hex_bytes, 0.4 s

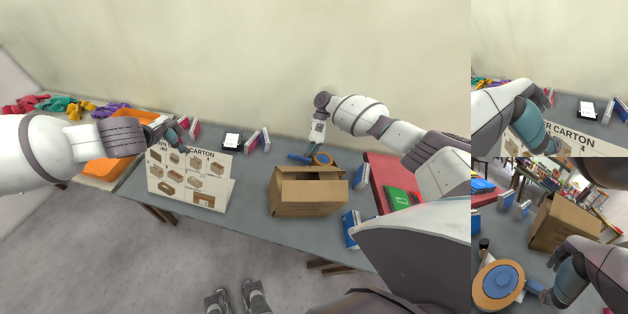R 403 652 563, 0 100 1, -39 0 -92, 50, tips 21 23 153, 30 93 154, 6 94 155. L -201 437 424, 36 90 24, 40 8 -91, 69, tips 21 -13 153, 30 -103 154, 6 -103 154. Base. Head -14 52. Camera 770, 0 78 62, 100 0 0

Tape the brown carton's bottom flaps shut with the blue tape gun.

8067F1B4E8008007E493A8008008008008008008008008008008008008008008006AB800800800800800800800800800800800800800800
